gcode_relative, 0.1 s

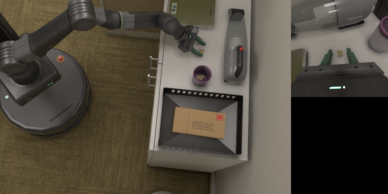R 553 700 21, 62 43 -66, 57 -82 0, 48. Camera 882 86 1457, -21 18 -96, 63 78 1

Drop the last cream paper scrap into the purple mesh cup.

G91 G1 X0.4 Y0.9 Z-1.2 A-0.4 B0.3 C0.0 S7.7
